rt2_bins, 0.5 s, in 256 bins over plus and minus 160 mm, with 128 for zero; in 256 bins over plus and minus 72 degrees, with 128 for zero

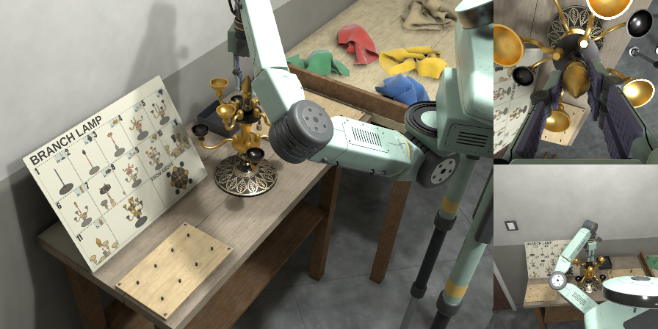R 660 -87 283, 0 0 -100, -100 1 0, 28. Base. Camera 405 1016 981, 17 -75 -64, -97 -24 2

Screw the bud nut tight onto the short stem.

0 128 128 128 129 127 64 207 128 128 128
